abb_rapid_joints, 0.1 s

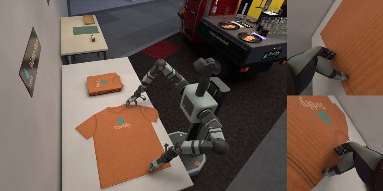R joints 140 11 -17 116 -15 12 -17, 510 -304 17, -1 1 -100, 100 0 -1, 70, tips 13 -2 104, 17 81 106, 3 81 105, -11 81 102. L joints 135 56 29 114 37 14 -41, 511 313 18, -1 0 -100, -100 0 1, 71, tips 13 3 105, 17 -81 106, 3 -81 105, -10 -81 102. Torso joints 617. Base. Camera 815 778 1196, -26 -68 -68, -95 32 5
T_ROB_R: MoveAbsJ [140.0,10.8,-17.0,116.0,-14.9,12.3,-17.4], vmax, fine, tool0;
T_ROB_R: g_MoveTo 70.0;
T_ROB_R: Set_thumb [12.5,-1.7,104.4];
T_ROB_R: Set_index [17.2,81.0,105.8];
T_ROB_R: Set_middle [3.4,80.7,105.1];
T_ROB_R: Set_ring [-10.5,80.9,102.2];
T_ROB_L: MoveAbsJ [135.4,55.5,28.7,114.1,37.1,14.4,-41.4], vmax, fine, tool0;
T_ROB_L: g_MoveTo 71.1;
T_ROB_L: Set_thumb [12.5,2.6,104.6];
T_ROB_L: Set_index [17.2,-81.2,105.6];
T_ROB_L: Set_middle [3.5,-81.0,105.1];
T_ROB_L: Set_ring [-10.3,-81.2,102.1];
Set_torso [617.4];
Set_base [0.0,0.0,0.0];

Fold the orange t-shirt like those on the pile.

T_ROB_R: MoveAbsJ [139.3,10.9,-16.8,115.9,-14.8,12.9,-17.4], vmax, fine, tool0;
T_ROB_R: g_MoveTo 70.1;
T_ROB_R: Set_thumb [12.7,-2.1,103.7];
T_ROB_R: Set_index [17.2,81.1,105.8];
T_ROB_R: Set_middle [3.4,79.9,105.1];
T_ROB_R: Set_ring [-11.3,81.3,102.2];
T_ROB_L: MoveAbsJ [134.9,55.6,28.5,114.2,36.6,14.9,-41.5], vmax, fine, tool0;
T_ROB_L: Set_thumb [11.9,2.3,104.6];
T_ROB_L: Set_index [17.2,-81.3,105.6];
T_ROB_L: Set_middle [3.5,-80.8,105.1];
T_ROB_L: Set_ring [-10.3,-81.0,102.1];
